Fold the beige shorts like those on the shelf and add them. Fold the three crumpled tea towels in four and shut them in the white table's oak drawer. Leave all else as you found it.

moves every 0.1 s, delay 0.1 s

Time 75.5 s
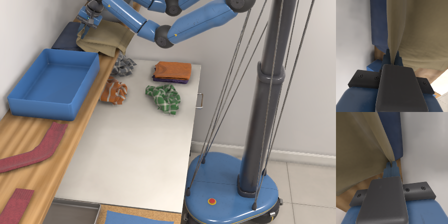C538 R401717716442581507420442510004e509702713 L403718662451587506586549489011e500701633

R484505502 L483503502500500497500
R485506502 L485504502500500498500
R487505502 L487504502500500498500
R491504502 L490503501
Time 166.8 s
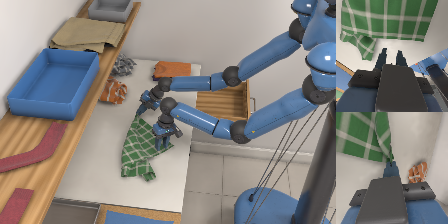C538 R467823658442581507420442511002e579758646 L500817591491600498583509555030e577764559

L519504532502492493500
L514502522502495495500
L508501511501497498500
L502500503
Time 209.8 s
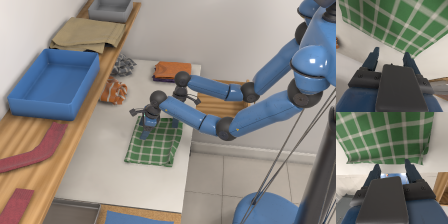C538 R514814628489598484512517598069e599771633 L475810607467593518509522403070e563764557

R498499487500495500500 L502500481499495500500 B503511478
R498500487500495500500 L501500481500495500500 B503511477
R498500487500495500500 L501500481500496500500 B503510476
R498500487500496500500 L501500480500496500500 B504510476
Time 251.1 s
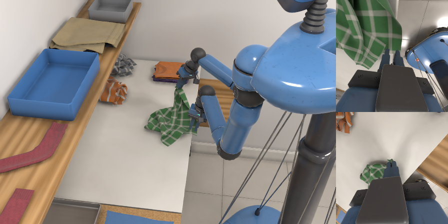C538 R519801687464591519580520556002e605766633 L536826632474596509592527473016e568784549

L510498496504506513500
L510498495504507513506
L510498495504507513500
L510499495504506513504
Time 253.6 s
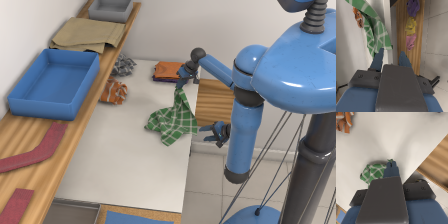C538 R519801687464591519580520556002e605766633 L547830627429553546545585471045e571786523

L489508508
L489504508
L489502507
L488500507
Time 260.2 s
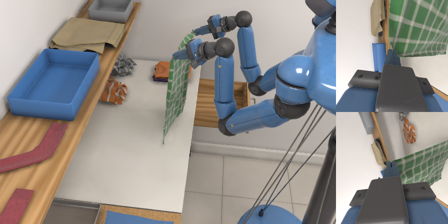C538 R533717672415544529542590485002e608765638 L510710605423544546538590477003e568762562

B480482555
B484486544
B489491531
B495496516
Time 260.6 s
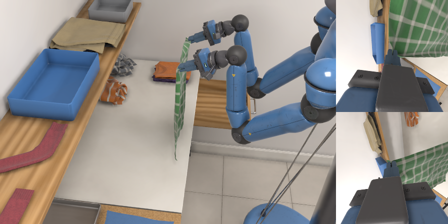C538 R526717654411544514543590493002e606765633 L515710584416544532541590484003e579762551

hold
hold
hold
hold
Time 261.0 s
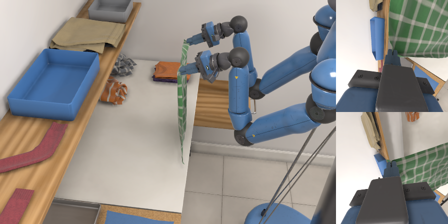C538 R524717651411544512544590494002e605765632 L515710580415544530541590485003e580762549

hold
hold
hold
hold
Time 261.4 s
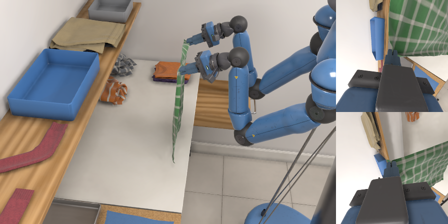C538 R524717651411544512544590494002e605765632 L515710580415544530541590485003e580762549

hold
hold
hold
hold
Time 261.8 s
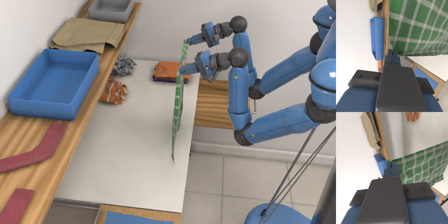C538 R524717651411544512544590494002e605765632 L515710580415544530541590485003e580762549

hold
hold
hold
hold
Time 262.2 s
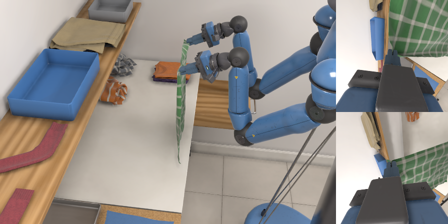C538 R524717651411544512544590494002e605765632 L515710580415544530541590485003e580762549

hold
hold
hold
hold
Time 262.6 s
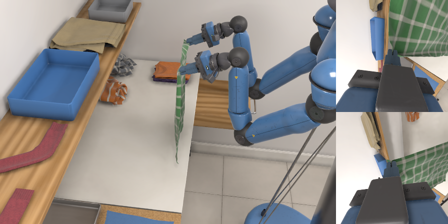C538 R524717651411544512544590494002e605765632 L515710580415544530541590485003e580762549

hold
hold
hold
hold
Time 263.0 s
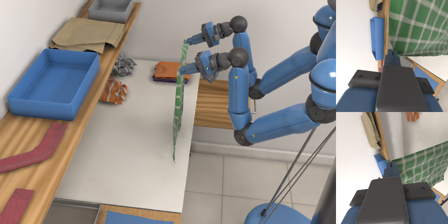C538 R524717651411544512544590494002e605765632 L515710580415544530541590485003e580762549

hold
hold
hold
hold
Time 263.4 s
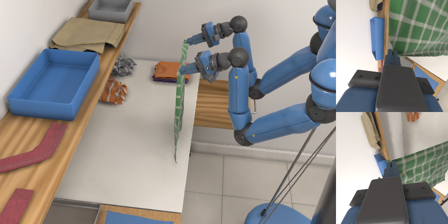C538 R524717651411544512544590494002e605765632 L515710580415544530541590485003e580762549

hold
hold
hold
hold
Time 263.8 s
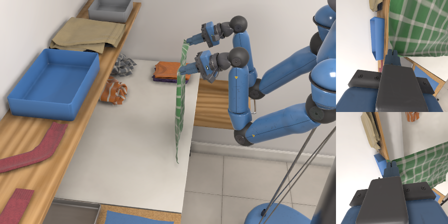C538 R524717651411544512544590494002e605765632 L515710580415544530541590485003e580762549

hold
hold
hold
hold
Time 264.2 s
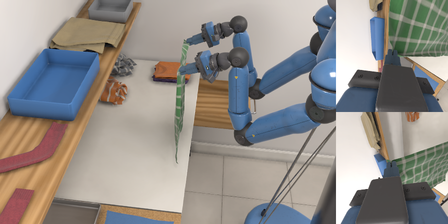C538 R524717651411544512544590494002e605765632 L515710580415544530541590485003e580762549

hold
hold
hold
hold
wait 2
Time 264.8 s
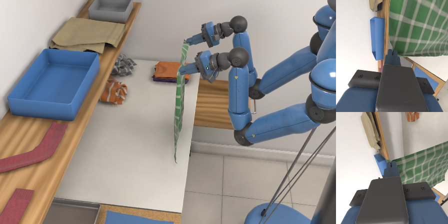C538 R524717651411544512544590494002e605765632 L515710580415544530541590485003e580762549

hold
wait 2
R500502499 L500506499
R500506499 L500513499500500499500
R499510499 L499520499500500498500
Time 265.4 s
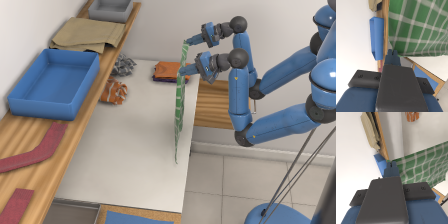C538 R524719650411544512544590494002e606766632 L515713580415544530542590485003e582763548

R498513499500499499500 L498525498499500498500
R495517499500499498500 L495528499499500498500
R492520500500500497500 L493528500499500497500
R488522501500500497500 L488527501499500497500
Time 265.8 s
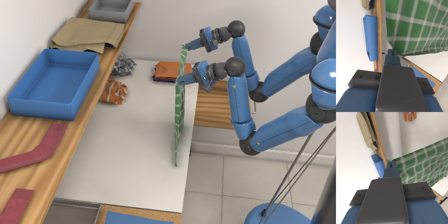C538 R522725650412546511546589494002e608768631 L513723580417547529545588484003e586768543

R484524502500500496500 L484526502499501497500
R480525503500500496500 L480525503500501497500
R477525503499500496500 L477524503500500497500
R475525503499500497500 L475524502499500497500
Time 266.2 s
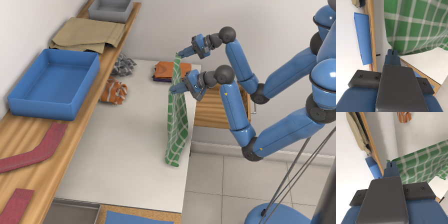C538 R515736651415551511551586494002e610770629 L506735581419552529548586483003e588771538

R474525503500500497500 L474523503499501498500
R474525503500500496500 L473523503499500498500
R474525503500500496500 L474523503499500497500
R475525503500500497500 L476523502499501497500
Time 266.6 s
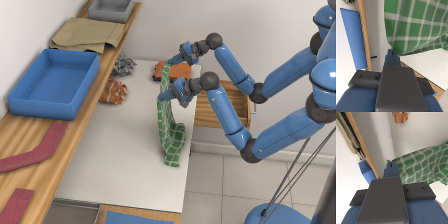C538 R503747653418556510556583493002e608768628 L494745583422555529552583481003e586771536

R477525503500500497500 L477523503499501498500
R478524503500500497500 L478523503499500498500
R479524503499500497500 L479524502499500497500
R479523502499501497500 L479524502499501497500
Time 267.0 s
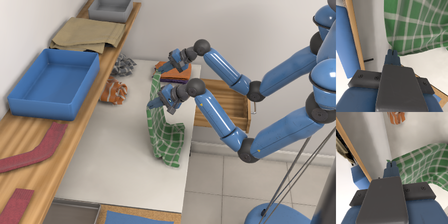C538 R493758654421560510560580493002e604766628 L483756584424559528555581479003e583770535

R479524502500500497500 L479524502499501497500
R479524503500500497500 L479523502499501498500
R479523503500500497500 L479524503499501498500
R479523503500500497500 L479524502499501497500
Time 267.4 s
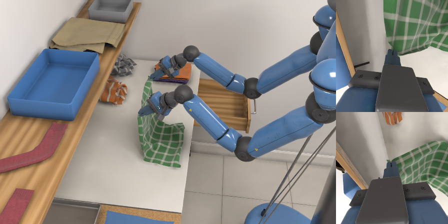C538 R482770656424565510564576492002e598761629 L473768586428563529558578477003e578767535

R479524502500500497500 L479523502
R480522502499500497500 L480522502499500498500
R482519502499500497500 L482520502499500497500
R486515502500500498500 L487515501
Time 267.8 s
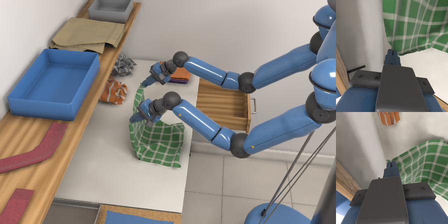C538 R474779657427568509567574491002e593755630 L465777587430565528561576475003e574764535

R490510501500500499500 L491510500500501499500
R496504500500500499500 L496504500
hold
hold
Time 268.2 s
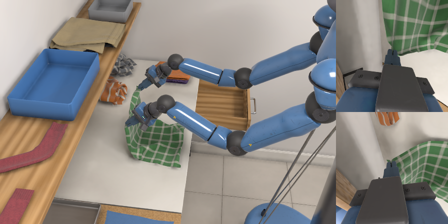C538 R470783657429569509569572491002e589750630 L461781587431567529562575475003e571762536

L501500500
R500500500
L500500500
hold
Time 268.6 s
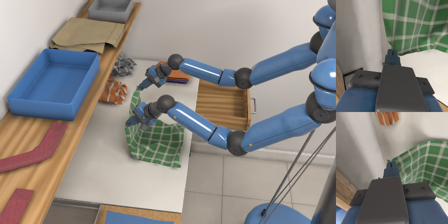C538 R470783657429569509569572491002e589750630 L461781587431567529562575475003e571762536

hold
hold
R505493500 L505493499
R510486499500500501500 L510486498500499501500
R517479498500500503500 L516478498500498502500
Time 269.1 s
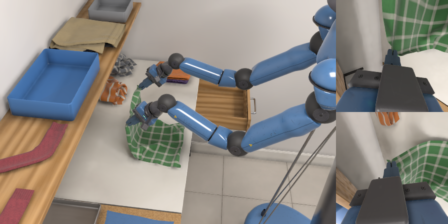C538 R471781657428569509569572491002e590751630 L462779587431566529561575475003e572762536

R522472498500500503500 L521472497501498502500
R525468498501500503500 L524468496501498503500
R526465497501500504500 L526466496501498503500
R527466497500500504500 L527466496501497502500
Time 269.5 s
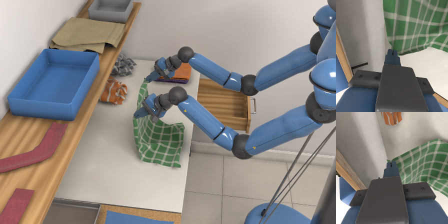C538 R482767656424564510564576492002e598760629 L473765585427563527559578478003e578767535

R527466498500500504500 L527465496501497503500
R527466498501500504500 L527466496500498503500
R528465498501500504500 L527466496501498503500
R529466498500500504500 L528466496501497503500
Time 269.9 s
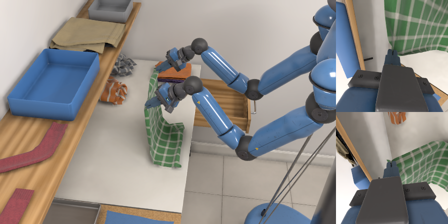C538 R494752654420559510559580493002e603765629 L485750583423559526556581481003e581769536

R528465497500500504500 L528466496501497503500
R529463497501500503500 L529463496501497503500
R530461498501500503500 L530460496501496503500
R530459498500500504500 L530459496500496504500
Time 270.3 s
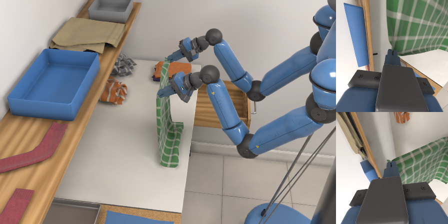C538 R506739653417556510555583493002e605766629 L496736582420555524553583485003e582768539

R531458497500500504500 L530459496500496504500
R531462497501500504500 L530463496501496504500
R530468497501500504500 L530468497501496504500
R528478497500500504500 L529478497501496503500
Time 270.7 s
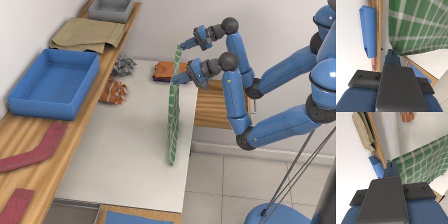C538 R521721651414550511549587494002e603764632 L512718580415549520548587489003e583764548

R528487498500500503500 L528487496500496503500
R528494498501500502500 L528495497500496502500
R529499497 L529500497500495501500
R528502497500500501500 L528502496500495501500
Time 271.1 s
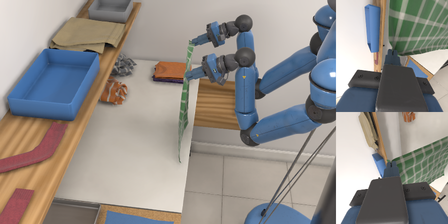C538 R532717649412547511546589494002e606766633 L523715578413547516546588492003e587764552

R526503497 L526504496500496501500
R521504498 L521504497500496501500
R514506499 L514506498500496500500
R508510500500501498500 L508510499500497498500
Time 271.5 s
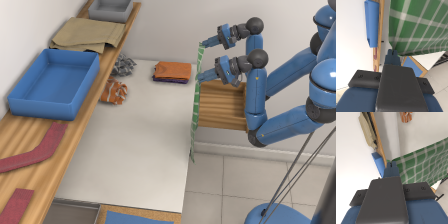C538 R543719648412546511545589494002e612770633 L534717577412546510545589495003e597768554

R504515500500501496500 L504515499499500496500
R502521500499500496500 L502522499499501495500
R502527500499500496500 L501527498500501495500
R502530500500500495500 L502530499500501496500
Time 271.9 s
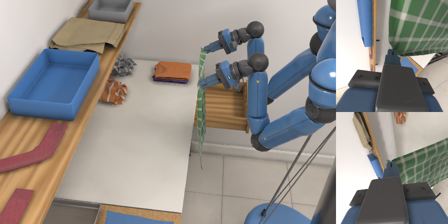C538 R544727648414550511550586493002e616773631 L535725577414551510550586494003e599770551

R502529500500500496500 L502529499499501496500
R501524500500500497500 L501524499499501497500
R501517501500500498500 L501518500500500497500
R501509500 L500510500
